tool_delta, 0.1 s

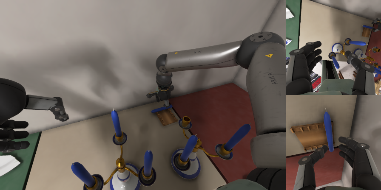R 127 535 547, 12 96 26, -35 -20 91, 29, tips 0 -24 145, 23 23 147, 0 23 147, -23 22 147. L -214 219 154, 1 94 34, 89 -17 42, 64, tips 0 42 145, 23 -40 147, 0 -40 147, -23 -40 147. Base. Camera 620, 0 66 75, 100 0 0

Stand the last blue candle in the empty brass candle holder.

R502499504500500500501t500500500i500500500m500500500r500501500 L500500500500500500501t500500500i500500500m500500500r500501500 B500500500
